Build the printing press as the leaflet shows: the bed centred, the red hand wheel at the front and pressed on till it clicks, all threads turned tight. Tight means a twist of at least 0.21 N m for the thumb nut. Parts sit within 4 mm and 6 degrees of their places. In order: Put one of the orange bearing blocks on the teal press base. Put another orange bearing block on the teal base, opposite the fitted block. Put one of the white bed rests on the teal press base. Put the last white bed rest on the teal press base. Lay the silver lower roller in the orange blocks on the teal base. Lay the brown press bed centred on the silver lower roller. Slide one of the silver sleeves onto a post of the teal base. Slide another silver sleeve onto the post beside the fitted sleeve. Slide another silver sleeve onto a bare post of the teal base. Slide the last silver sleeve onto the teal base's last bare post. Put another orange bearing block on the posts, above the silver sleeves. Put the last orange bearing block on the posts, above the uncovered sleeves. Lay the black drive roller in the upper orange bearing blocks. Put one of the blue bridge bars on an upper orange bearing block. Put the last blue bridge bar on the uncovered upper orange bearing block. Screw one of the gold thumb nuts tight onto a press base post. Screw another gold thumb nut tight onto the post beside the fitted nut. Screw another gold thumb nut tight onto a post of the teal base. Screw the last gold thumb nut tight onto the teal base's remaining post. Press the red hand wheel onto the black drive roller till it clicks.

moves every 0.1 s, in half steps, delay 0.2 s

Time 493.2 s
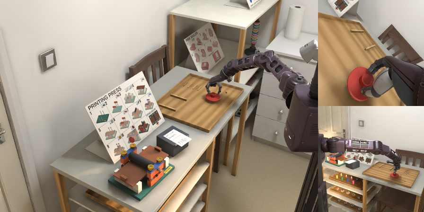C533 R582772706501600500404501529043t512511604i520567605m506567605r492534555l482533550e638696654

R501508497i500495500m500495500
R501502497t500504500i500495500m500495500
Rt500504500i500495500m500495500
R500498496t500504500i500495500m500495500
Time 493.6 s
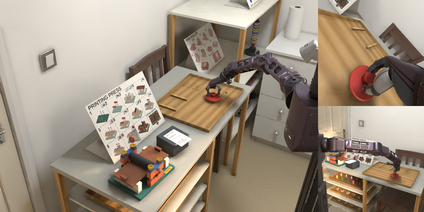C533 R582775706501600500404501529032t513517604i520562605m506562605r492534555l482533550e637699653

Rt500499500i500495500m500499500
Rt500510498i499496499m500495498l500500499
Rt502522494i499491497m499490496r500500498l500500498
Rt503531489i498487496m499487495
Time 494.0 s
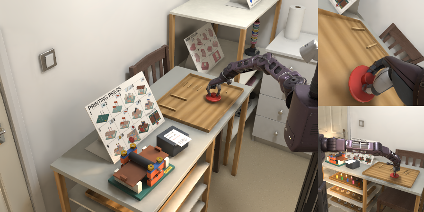C533 R582776706501600500404501529028t513517605i520558606m506559606r492534555l482533550e637699653

Rm499487495r500500498l501500498
Rt503529489i498485495m500485494r500500498l501501498
Rr500500498
Rr500500498l500500498e503508498
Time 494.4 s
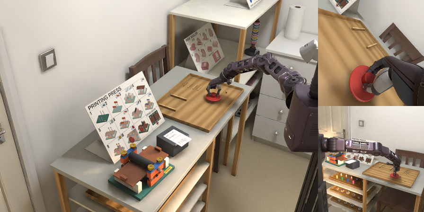C533 R582776706501600500404501529024t513521604i520558605m505558605r492534553l482533547e637699653

hold
R501496497r500500498l500500498
Re502508499
hold
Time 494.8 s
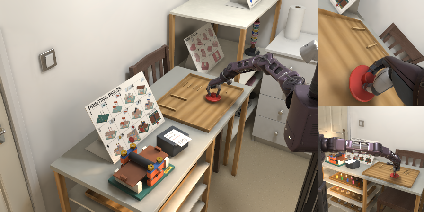C533 R582776706501600500404501529024t513520604i520557605m506558605r492534551l482533545e638700653

Rr500501498l500501498
hold
R498496497
hold
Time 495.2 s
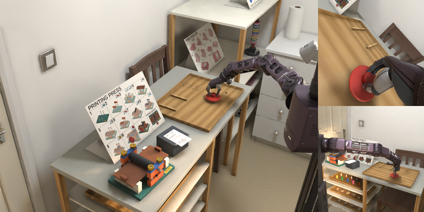C533 R582776706501600500404501529024t513520604i520557605m506558605r492534549l482534544e638700653

R498496497501500502500r499501499l500501500e502508499
Re506512499
Re518530496
hold
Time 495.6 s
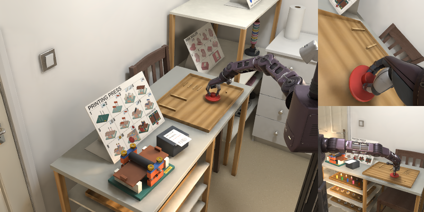C533 R581775706500600500404500529024t513520604i520557605m506558605r492535548l482535543e638700653

Re516534495
R504498500e516534495
R502496499e511530495
Re508528495
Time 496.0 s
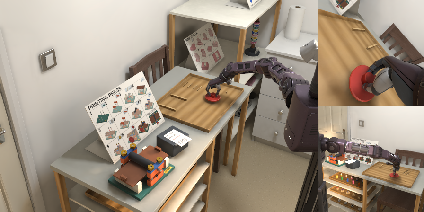C533 R582776706501600500404501529024t513520604i520557605m506558605r491536547l482535543e641704653

Re506532494
Re505534492
Re502536492
Re500540488
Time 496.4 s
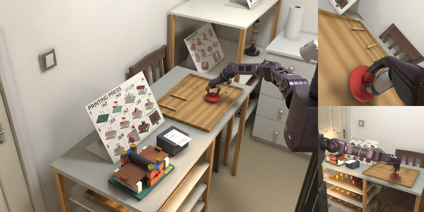C533 R582776706500600500405500530024t513520604i520557605m506558605r491536547l482535543e643709652

Re496542486
R500492496e497534488
R497478492e508512495
R493464478506498501500e532498502
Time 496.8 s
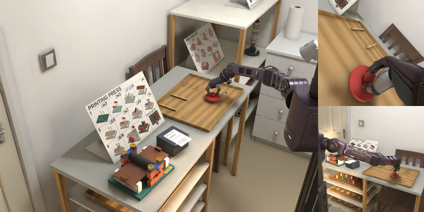C533 R582776706500600500405500530024t513520604i520557605m506558605r491536547l482535543e644716650

R487454449509494504500e559502496
R482450422516490507500e575510488
R475458400521488511500e575520481
R471468386524486511500
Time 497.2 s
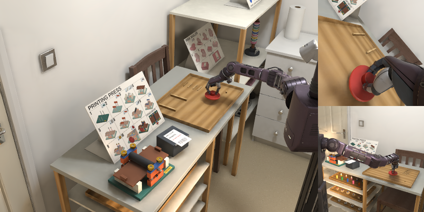C533 R580769700499600504404498528024t513520604i520557605m506558605r491536547l482535543e650718649

R468480376525486513500
R467482375525486513500
R468486374525486513500
R469486375525486513500
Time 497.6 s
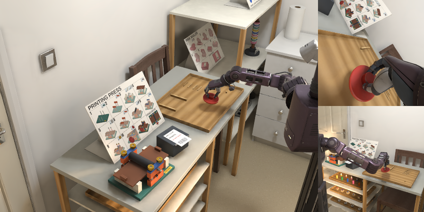C533 R575764680491598520403487519024t513520604i520557605m506558605r491536547l482535543e663723645

R468488376525486513500
R469486378525486513500
R469486378526484512500
R469486378526486512500
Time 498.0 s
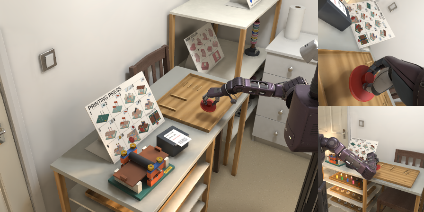C533 R569761655479591536403475506024t513520604i520557605m506558605r491536547l482535543e666735637

R470488380526486512500
R469488378525486513500
R468488381525486510500
R468488381525486510500t504529489m499486495
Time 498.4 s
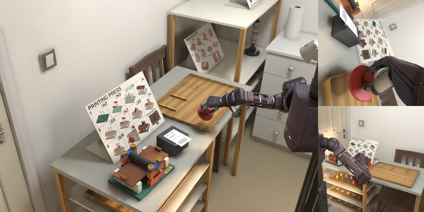C533 R563758635470583547405469494024t513520604i520557605m506558605r491536547l482535543e663743631

R471488381526486512500
R471488381525486513500
R470488380525486513500
R470488380526486512500
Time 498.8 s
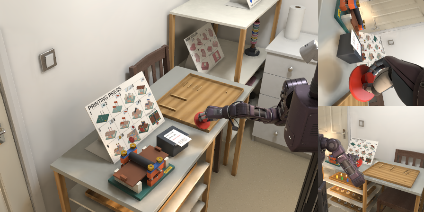C533 R557756610458569558410463478024t513520604i520557605m505557605r491536547l482535543e653757616

R470488380526486512500
R469488383526486512500e459528427
R469490383525486513500e461522430
R469490383526486512500e461518430
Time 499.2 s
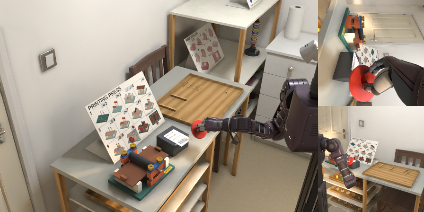C533 R551753587447555565415461464024t513520604i520557605m505557605r491536547l482535543e645765600

R471490381526486512500e455512439
R471490381526486512500e452506445
R469490383525486513500e453502444
R469490383525486513500e456498438
